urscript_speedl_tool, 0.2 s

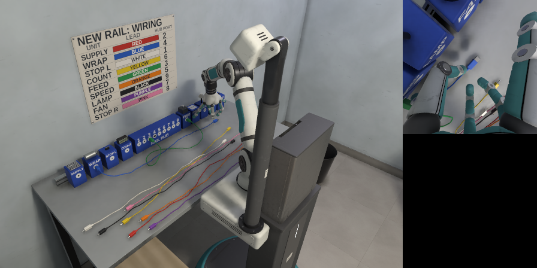R 75 903 1512, 11 99 11, 57 3 -82, 33, tips 0 -24 147, 112 -36 130, 14 20 147, -14 20 146, -111 -36 131. Base. Camera 969, 0 57 82, 100 -1 0

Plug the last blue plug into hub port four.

speedl(in_tool([0.000, 0.001, 0.003, 0.00, 0.00, 0.00]), a=5)
rq_move(203)
set_thumb([0.000, 0.005, 0.000])
set_index([0.000, 0.000, 0.000])
set_middle([-0.004, -0.006, -0.003])
set_ring([0.003, -0.005, 0.001])
set_little([0.000, 0.000, 0.000])
set_base([0.000, 0.000, 0.00])
